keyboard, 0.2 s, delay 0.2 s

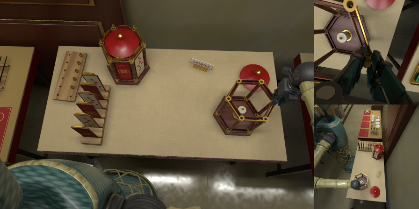R 495 980 378, 1 100 1, 99 -1 -13, 13. Base. Camera 1252, -1 94 34, 100 1 0

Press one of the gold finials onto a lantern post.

> d1 x12
